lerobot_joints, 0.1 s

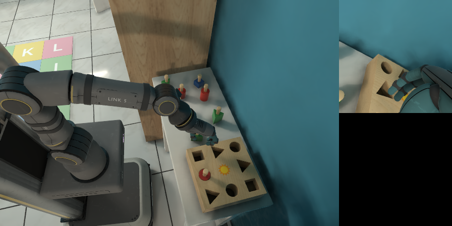R joints 13 -8 12 116 -17 37 30, 468 -27 118, 0 -1 -100, 94 -35 1, 31, tips 12 18 104, 20 61 105, 5 61 105. Torso joints 327. Base. Camera 355 -315 725, 3 55 -84, 100 -10 -3
{"j1.pos": 12.7, "j2.pos": -8.0, "j3.pos": 11.6, "j4.pos": 116.4, "j5.pos": -17.4, "j6.pos": 37.2, "j7.pos": 30.3, "grip.pos": 38, "thumb_x.pos": 12.3, "thumb_y.pos": 17.7, "thumb_z.pos": 104.3, "index_x.pos": 20.1, "index_y.pos": 61.0, "index_z.pos": 105.3, "middle_x.pos": 4.9, "middle_y.pos": 61.2, "middle_z.pos": 105.2, "t1.pos": 327.2, "forward.pos": 0.0, "left.pos": 0.0, "turn_left.pos": 0.0}

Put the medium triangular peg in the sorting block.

{"j1.pos": 10.9, "j2.pos": -5.0, "j3.pos": 20.8, "j4.pos": 115.4, "j5.pos": -29.1, "j6.pos": 42.0, "j7.pos": 53.1, "grip.pos": 39, "thumb_x.pos": 12.5, "thumb_y.pos": 17.7, "thumb_z.pos": 104.2, "index_x.pos": 20.1, "index_y.pos": 61.4, "index_z.pos": 105.3, "middle_x.pos": 4.9, "middle_y.pos": 60.8, "middle_z.pos": 105.2, "t1.pos": 327.2, "forward.pos": -0.1, "left.pos": 0.0, "turn_left.pos": 0.0}
